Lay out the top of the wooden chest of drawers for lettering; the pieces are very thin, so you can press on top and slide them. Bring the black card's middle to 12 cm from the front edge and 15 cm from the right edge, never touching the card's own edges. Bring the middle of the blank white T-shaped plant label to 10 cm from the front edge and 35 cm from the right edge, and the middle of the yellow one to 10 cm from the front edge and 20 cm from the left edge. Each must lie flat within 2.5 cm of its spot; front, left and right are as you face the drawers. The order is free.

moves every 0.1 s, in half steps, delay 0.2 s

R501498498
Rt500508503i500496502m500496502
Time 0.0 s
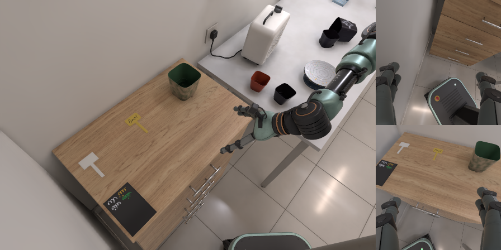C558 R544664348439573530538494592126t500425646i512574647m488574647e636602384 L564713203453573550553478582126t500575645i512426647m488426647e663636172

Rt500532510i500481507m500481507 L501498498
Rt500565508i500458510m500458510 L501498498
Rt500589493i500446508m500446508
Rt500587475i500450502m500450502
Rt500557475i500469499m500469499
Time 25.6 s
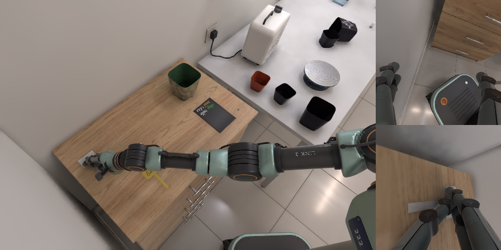C558 R430716337425565513448431550000t500525640i512522656m488528658e552665322 L564763202453573550553478582126t500575645i512426647m488426647e663686172

R541504534t500509494i500491499m500493498
R552502539499502497500i500492500m500492498
R565502544499504497500i500491500
R575504547499504497500i500491499m500488497
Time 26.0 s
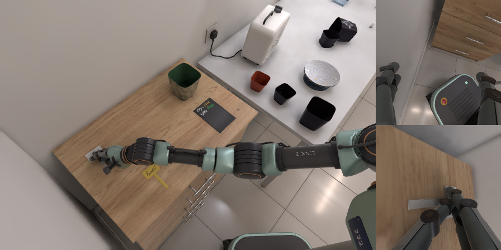C558 R438716344426566513447431550000t500525640i512524657m488527657e560674328 L564763202453573550553478582126t500575645i512426647m488426647e663686172

R584504547499504497500i500495500m500488498
R589504540497504496500t500508495m500490499
R595504534497504496500t500508495i500494499
R594504527497504496500i500495499
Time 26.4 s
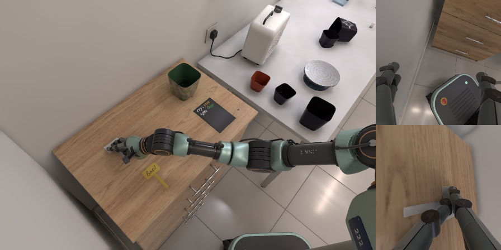C558 R451716352427566515448431551000t500525641i512526658m488525656e571681335 L564763202453573550553478582126t500575645i512426647m488426647e663686172

R597504520499506497500i500494498m500488499
R597504513499506497500m500490499
R598504509498504495500t500507495i500493497m500489499
R599504503498504495500i500490497m500489500
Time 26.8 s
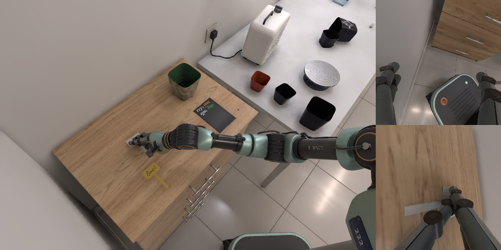C558 R470716357428567517450432553000t500526641i512526658m488526657e589687346 L564763202453573550553478582126t500575645i512426647m488426647e663686172

R599504498497504496500m500489500
R601502495497504496500t500506495i500491499m500489499
R597502490497504496500i500492500m500492500
R587502487497504496500t500507494
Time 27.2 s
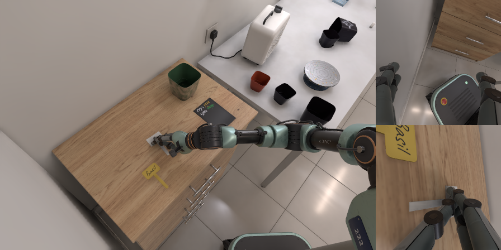C558 R493716358430569519450433555000t500526641i512522656m488530658e612684361 L564763203453573550553478582126t500575645i512426647m488426647e663686172

R573502487499504497500i500493500m500491499
R555502489i500490499m500491499
R535502493i500491499m500492498
R520502496t500508493i500492500m500491498
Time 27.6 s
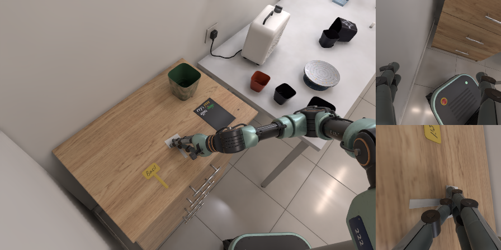C558 R508716356431569520451434556000t500525641i512523657m488530658e624677369 L564763203453573550553478582126t500575645i512426647m488426647e663686172

Rt500508492m500491498
Ri500492500m500484496
Rt500509492i500494500m500481496
Rt500509493m500478495
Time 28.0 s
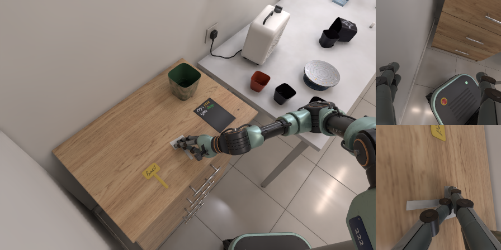C558 R510716356431569520451434556000t500524640i512525658m488527657e625675371 L564763203453573550553478582126t500575645i512426647m488426647e663686172

Rt500512491i500494499m500481497
Rt500509494m500480496
Ri500494498m500478496
R503494499t500507495i500492497m500476496
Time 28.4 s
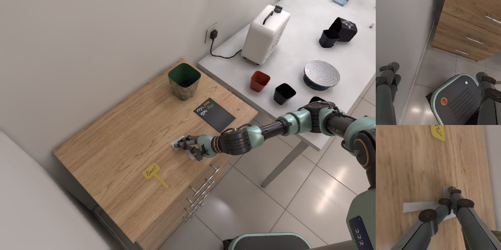C558 R510716356431569520451434556000t500525640i512524658m488525656e625675371 L564763203453573550553478582126t500575645i512426647m488426647e663686172

R503480499i500491498m500475495
R503456499t500507494i500490498m500485498
R501430498t500507494i500494500m500493500
R501420498t500508493i500494500m500495500
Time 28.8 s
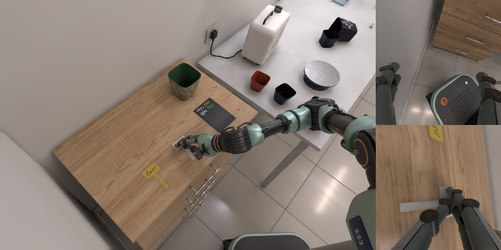C558 R510712356431570520450434557000t500524641i512521656m488521656e624670375 L564763203453573550553478582126t500575645i512426647m488426647e663686172

R501424498t500508493m500493500
R503432499i500492499m500493500
R503444499t500509491i500493500
R501460498i500494500
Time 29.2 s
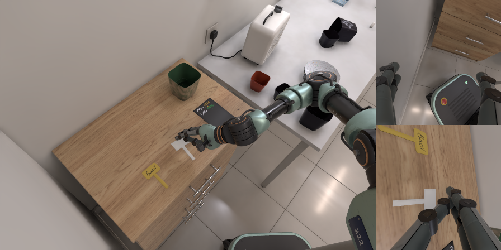C558 R510696356431570520450434557000t500523641i512521657m488525658e616647388 L564763203453573550553478582126t500575645i512426647m488426647e663686172

R502478496t500509491m500492499
Rt500511490m500492499
Rt500511490i500492499m500492499
Ri500493499
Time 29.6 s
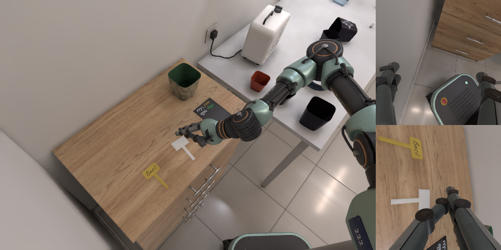C558 R510691356431570520450435557000t500520641i512521658m488523658e610630392 L564763203453573550553478582126t500575645i512426647m488426647e663686172

Rt500513488
Rt500510491i500497500m500496500
Rt500506494i500502500m500501500
Rt500482507i500518500m500517500
Rt500448513i500536496m500533497
Rt500416508i500553490m500549491
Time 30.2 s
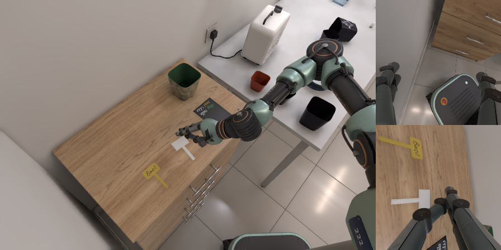C558 R510691356431570520450435557000t500519641i512521658m488522658e610630392 L564763203453573550553478582126t500575645i512426647m488426647e663686172

Rt500417497i500546489m500542489
Rt500446491m500529491
Rm500517493
Rt500493497
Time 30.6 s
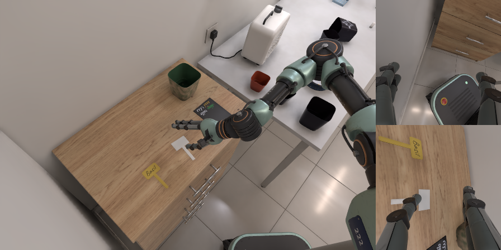C558 R510691356431570520450435557111t500436650i512564652m488564652e610630392 L564763203453573550553478582126t500575645i512426647m488426647e663686172

Rt500499499
R500492500t500501500e497490501 L501494498
R500478500e497476501 L501480498e500482500
R503462499t500501500e497458501 L501464498e500466500
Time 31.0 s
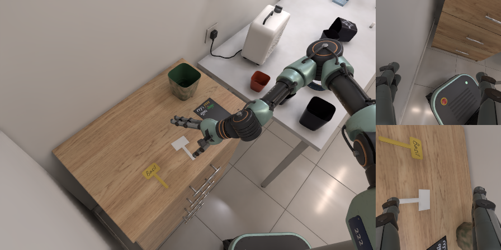C558 R510691356431570520450435557126t500423645i512570650m488571650e610629392 L564763203453573550553478582126t500575645i512426647m488426647e663685172

R504450497i500505497m500505497e493438501 L503450499e501454498
R503442499i500505497m500505497e488426501 L502444501e502450496
R503444499i500505497m500505497e493436501 L502446501e501452498
R503452499t500501500i500505496m500505496e500454500 L501454498e500456500
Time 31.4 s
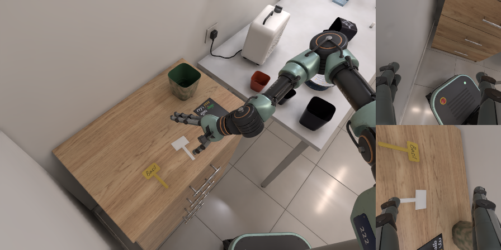C558 R510682356431570520450434557126t500424645i512570650m488571650e609617392 L564754203453573550553478582126t500575645i512426647m488426647e664676171

R503462499e512482499 L501464498e496458503
R502478501e513502497 L501480498e496474504
Ri500502498m500502498e505506498
hold
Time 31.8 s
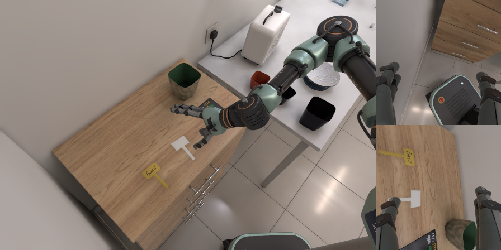C558 R510673356431570520450435557126t500425645i512573648m488573648e610612392 L564745202454573550553478582126t500575645i512426647m488426647e663668172

hold
hold
hold
hold
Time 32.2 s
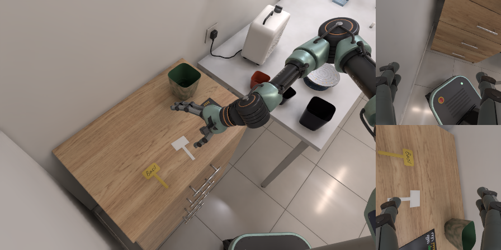C558 R510673356431570520450435557126t500425645i512574647m488574646e610612392 L564745202453573550553478582126t500575645i512426647m488426647e663668172

hold
hold
hold
hold
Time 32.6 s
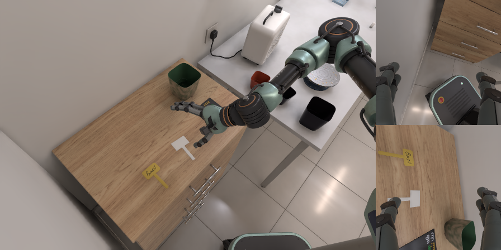C558 R510673356431570520450435557126t500425645i512574647m488574646e610612392 L564745203453573550553478582126t500575645i512426647m488426647e663668172

hold
hold
hold
hold
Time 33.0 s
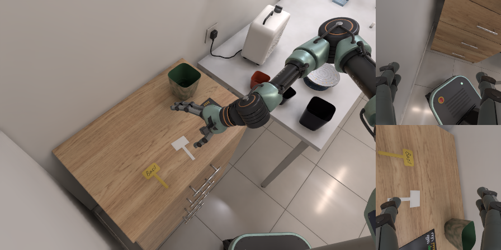C558 R510673356431570520450435557126t500425645i512574647m488574646e610612392 L564745202453573550553478582126t500575645i512426647m488426647e663668172

done
